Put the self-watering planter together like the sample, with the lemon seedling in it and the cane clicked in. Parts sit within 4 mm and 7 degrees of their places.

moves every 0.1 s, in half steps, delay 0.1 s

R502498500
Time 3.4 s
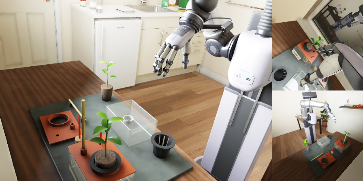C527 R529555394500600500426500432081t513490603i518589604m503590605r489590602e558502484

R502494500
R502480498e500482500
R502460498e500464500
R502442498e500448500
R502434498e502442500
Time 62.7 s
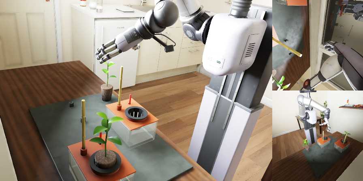C527 R489560427474572565417518447081t513469589i518610590m503611591r490611588e525493480

R497496505469540503500
R497496505470538505500
R499496506469538509500
R499498506471538512500
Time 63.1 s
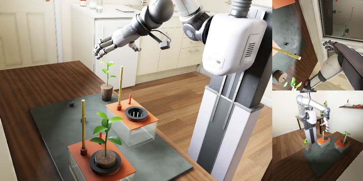C527 R489560427486582555407509464081t513469589i518610590m503611591r490611588e525492482

R501498506472540514500
R499498504474540517500
R499498504476540517500
R499498504475540519500
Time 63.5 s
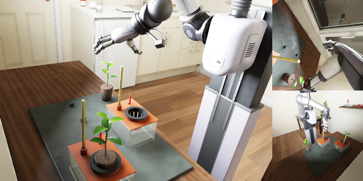C527 R489560428491589544401497485081t513469589i518610590m503611591r490611588e526491482

R501498504477538521500
R501498504478538524500
R501498504482540525500
R501500504484540525500
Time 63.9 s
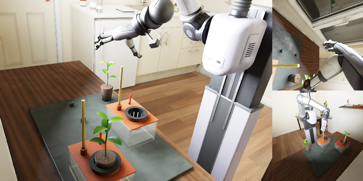C527 R488561429489593534401485508081t513469589i518610590m503611591r490611588e528491480

R501500504486540526500
R501500504485540527500
R501498504487540528500
R501500504489542528500
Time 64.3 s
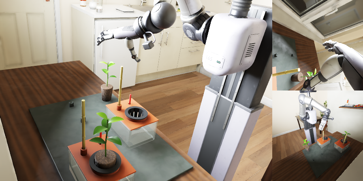C527 R488561429482594529409473531081t513469589i518610590m503611591r490611588e530491475

R503500505493542529500
R501500504495542530500
R501502504498540528500
R502502502498536526500
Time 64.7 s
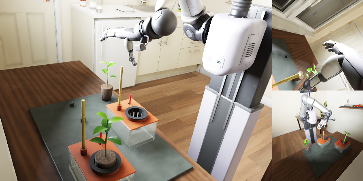C527 R488561430474592530424461553081t513469589i518610590m503611591r490611588e533493468

R502504502499530522500
R502504502498522516500
hold
hold
